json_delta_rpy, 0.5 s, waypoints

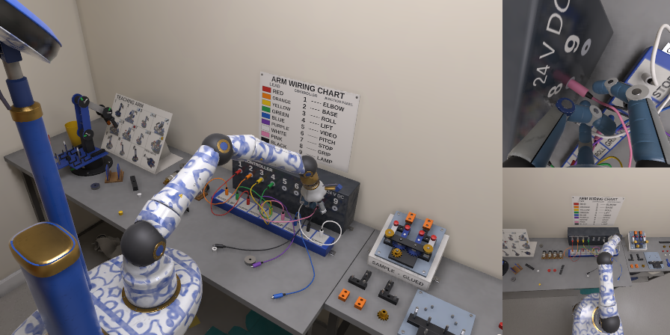R 738 -141 918, 43 -3 -90, -90 4 -43, 30, tips 0 28 101, 18 8 142, -19 9 143. Base. Camera -372 -681 1841, 67 52 -53, 62 -79 1

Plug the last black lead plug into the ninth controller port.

{"arm": {"position": {"x": 0.0, "y": 0.2, "z": 0.0}, "grip": 0.16, "thumb": {"thumb_x": 0.0, "thumb_y": 0.0, "thumb_z": 2.3}, "index": {"index_x": -4.3, "index_y": -0.9, "index_z": 4.2}, "middle": {"middle_x": 6.0, "middle_y": -1.2, "middle_z": 3.7}}, "base": {"forward": -0.1, "left": 0.0, "turn_left": 0.0}}
